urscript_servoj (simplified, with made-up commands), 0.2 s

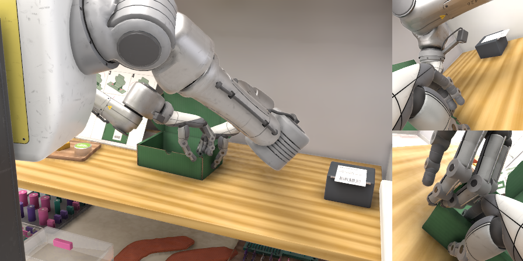R joints 32 41 -25 83 85 -76 -62, 637 -285 32, 1 7 -100, 14 99 7, 5, tips 18 46 133, 25 67 135, 7 66 134, -11 63 130. L joints 74 13 -101 86 9 -28 92, 558 -262 94, 5 -30 -95, -57 78 -27, 32, tips 15 -27 134, 25 -75 135, 7 -75 135, -12 -75 131. Torso joints 829. Base. Camera -566 -444 540, 93 16 -31, 18 -98 3
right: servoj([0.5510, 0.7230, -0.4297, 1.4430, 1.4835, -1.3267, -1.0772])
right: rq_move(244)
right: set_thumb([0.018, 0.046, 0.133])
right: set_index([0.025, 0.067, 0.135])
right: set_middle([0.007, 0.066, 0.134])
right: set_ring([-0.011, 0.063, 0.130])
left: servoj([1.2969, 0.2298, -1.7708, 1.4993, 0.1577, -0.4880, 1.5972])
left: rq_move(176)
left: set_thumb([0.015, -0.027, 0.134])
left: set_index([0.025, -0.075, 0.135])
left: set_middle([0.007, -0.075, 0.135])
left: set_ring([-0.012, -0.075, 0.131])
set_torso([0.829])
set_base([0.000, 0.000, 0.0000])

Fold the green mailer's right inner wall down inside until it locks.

right: servoj([0.5504, 0.7231, -0.4294, 1.4439, 1.4833, -1.3260, -1.0776])
right: rq_move(255)
right: set_thumb([0.012, 0.059, 0.128])
right: set_index([0.024, 0.058, 0.132])
right: set_middle([0.007, 0.064, 0.133])
right: set_ring([-0.011, 0.061, 0.130])
left: servoj([1.1882, 0.2159, -1.6864, 1.5159, 0.0628, -0.6230, 1.6620])
left: set_thumb([0.014, -0.026, 0.134])
left: set_index([0.025, -0.074, 0.135])
set_base([0.000, 0.000, -0.0001])
